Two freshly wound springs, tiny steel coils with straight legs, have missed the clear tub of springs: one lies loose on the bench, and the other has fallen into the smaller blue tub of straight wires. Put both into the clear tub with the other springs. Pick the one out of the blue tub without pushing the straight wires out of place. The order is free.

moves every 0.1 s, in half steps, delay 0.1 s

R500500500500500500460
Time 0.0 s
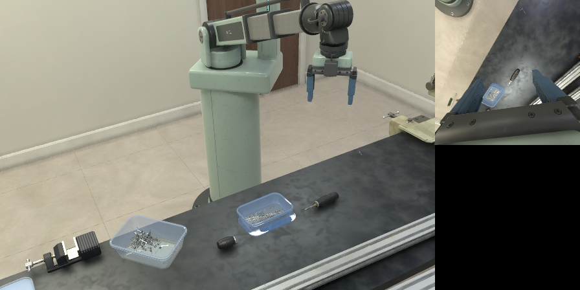C531 R565635519500600500594500467094e556585542

R504504502503504498460
R509512506508508497460
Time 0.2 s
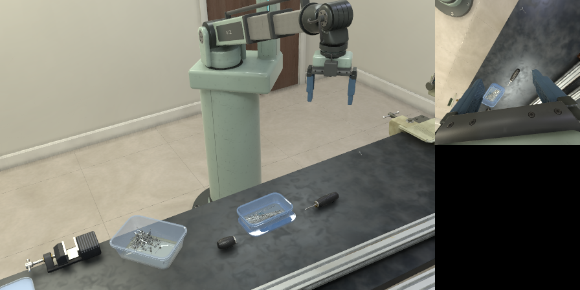C531 R565636520500600501594500466094e556585541

R516524513516514494500
R524534518520520491500
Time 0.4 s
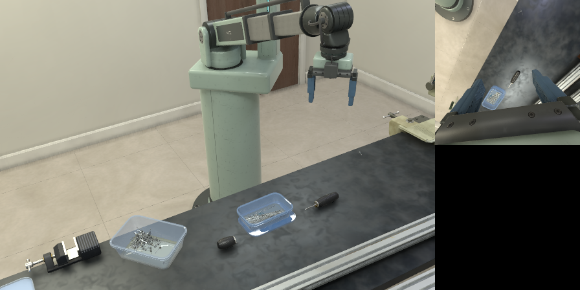C531 R566637520501600504593500464089e556586541

R528542520524526489460
R529544522525528488465
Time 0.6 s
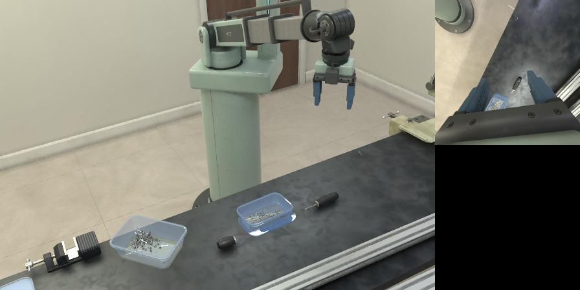C531 R569641522506599511590500456071e557589539

R530544523526528485500
R531546525525528483500
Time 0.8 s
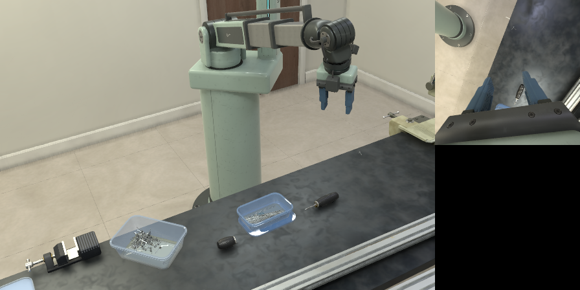C531 R572645525511597519585500447053e557594537

R528546524524526482500
R528548524523526480500
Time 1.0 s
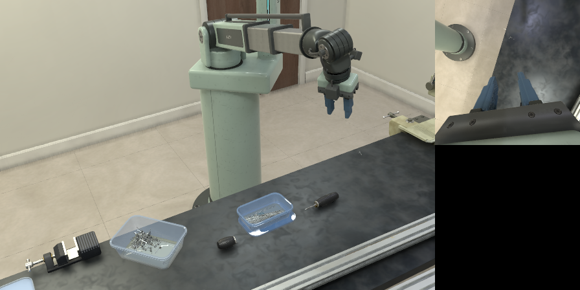C531 R575650527519595526580500439040e556599535

R529548526522526478500
R531550528522528478500
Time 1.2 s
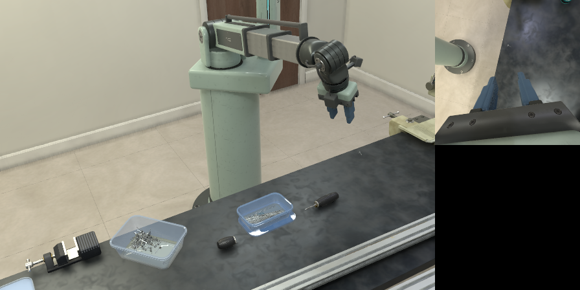C531 R578655530529591531574500432040e553605535

R531552528520528479500
R529556529519528478500
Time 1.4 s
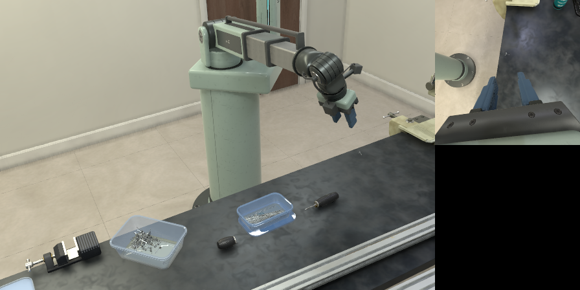C531 R582662533541584535565500424040e550616536

R530556530518526476500
R531558532517526474500
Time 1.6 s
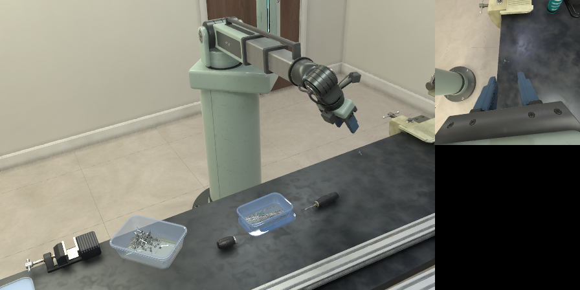C531 R585667536551578536557500418040e547624539

R536566539515526473500
R536572543514524474500
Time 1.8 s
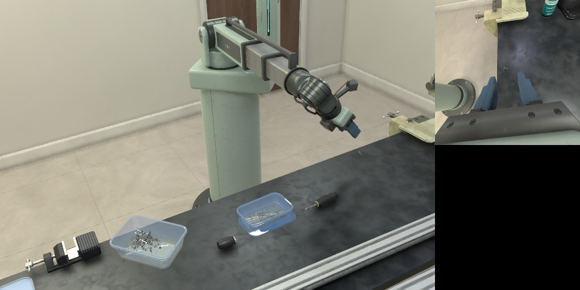C531 R588674540561571535550500413040e545634543

R535572544512520478500
R531564539507512486500
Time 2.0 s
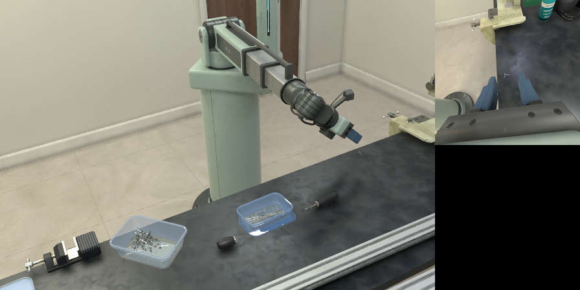C531 R591680543568565534544500410040e544639546

R524548532503504491500
R516534523
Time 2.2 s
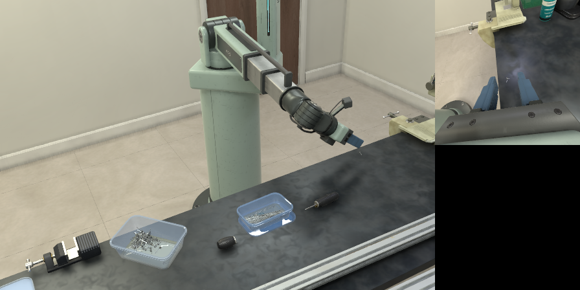C531 R594686547572561533541500409040e544647551

R507518514
hold
